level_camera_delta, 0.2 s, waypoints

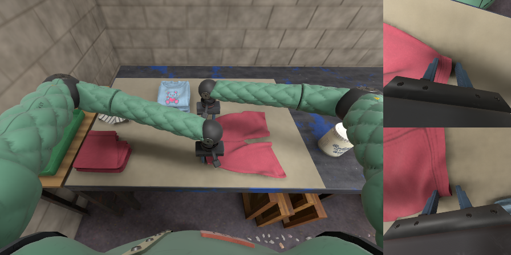R 86 676 572, 7 100 0, -100 7 1, 42. L 77 676 344, 6 100 0, -100 6 1, 41. Base. Head 0 52. Camera 1520, 0 79 61, 100 0 0

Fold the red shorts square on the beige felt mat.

R501508500500500501500 L498509500 B500500500
